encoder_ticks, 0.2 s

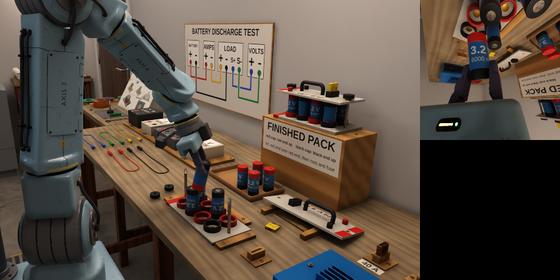R joints -67 2 -47 131 -41 48 69, 407 60 149, 27 -26 -93, 67 75 -1, 31. Torso joints 449. Camera -21 -648 467, 51 81 -29, 85 -53 0
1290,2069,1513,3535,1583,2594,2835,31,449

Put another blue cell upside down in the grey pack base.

1234,2113,1432,3574,1448,2586,3078,21,449
